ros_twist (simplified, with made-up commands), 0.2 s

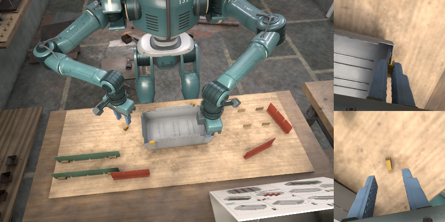R 432 -208 84, 0 0 -100, -59 -81 0, 37. L 545 102 115, 0 0 -100, 100 3 0, 8. Base. Camera 979 -67 833, -60 3 -80, 9 100 -2

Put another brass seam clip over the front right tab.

right_twist: {linear: {x: -0.006, y: -0.005, z: -0.052}, angular: {x: 0.00, y: 0.00, z: 0.69}}
right_gripper: {position: 0.026}
left_twist: {linear: {x: 0.002, y: 0.000, z: -0.042}, angular: {x: 0.00, y: 0.00, z: 0.00}}
left_gripper: {position: 0.000}
cmd_vel: {linear: {x: 0.000, y: 0.000}, angular: {z: 0.00}}
